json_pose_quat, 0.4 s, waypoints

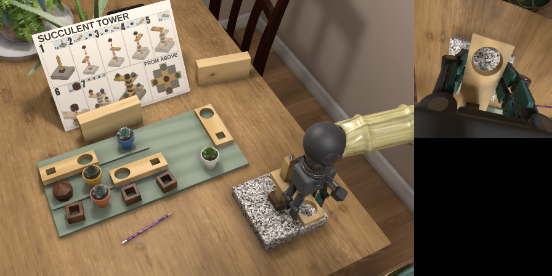R 516 -208 156, 1 0 -100, 1 100 0, 57. Camera 94 272 1123, 56 -29 -78, -43 -90 2
{"arm": {"position": [0.516, -0.208, 0.156], "rotation": [0.005, 0.004, 1.000, 0.001], "gripper": 0.057}}

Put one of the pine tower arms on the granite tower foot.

{"arm": {"position": [0.516, -0.208, 0.130], "rotation": [0.007, 0.004, 1.000, 0.001], "gripper": 0.048}}
